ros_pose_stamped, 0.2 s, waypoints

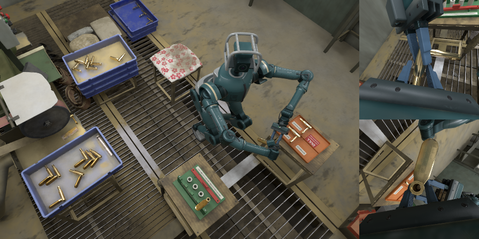R 499 48 698, -38 64 -67, -84 7 54, 27. L 494 72 696, 45 -64 -63, -89 -26 -37, 37. Base. Camera 720 -884 2259, -40 26 -88, 51 86 2
right_pose: {position: {x: 0.4985, y: 0.0477, z: 0.6985}, orientation: {x: -0.550, y: 0.730, z: 0.403, w: 0.043}}
right_gripper: {position: 0.0268}
left_pose: {position: {x: 0.4942, y: 0.0720, z: 0.6958}, orientation: {x: 0.672, y: -0.601, z: 0.421, w: 0.098}}
left_gripper: {position: 0.0366}
base: {forward: 0.0000, left: 0.0000, turn_left: 0.000}

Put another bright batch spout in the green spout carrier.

right_pose: {position: {x: 0.5124, y: -0.0071, z: 0.6885}, orientation: {x: -0.588, y: 0.722, z: 0.362, w: 0.030}}
right_gripper: {position: 0.0000}
left_pose: {position: {x: 0.4752, y: 0.1183, z: 0.7258}, orientation: {x: 0.674, y: -0.599, z: 0.422, w: 0.095}}
base: {forward: 0.0007, left: 0.0007, turn_left: 0.000}
